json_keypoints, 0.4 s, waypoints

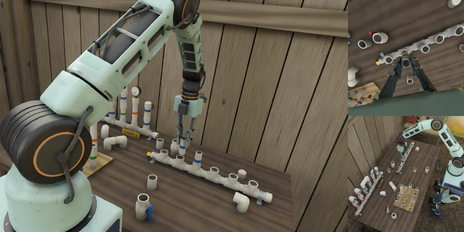R 583 -36 139, -1 -2 -100, -12 -99 2, 25. Base. Camera -177 -302 564, 85 36 -37, 43 -89 12
{"arm": {"points": [583.5, -33.6, 259.4, 585.2, -13.2, 139.0, 579.9, -58.3, 139.8]}, "base": [0.0, 0.0, 0.000]}

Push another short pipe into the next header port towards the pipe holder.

{"arm": {"points": [586.0, -30.6, 245.5, 586.6, -15.0, 125.3, 582.6, -48.5, 125.7]}}
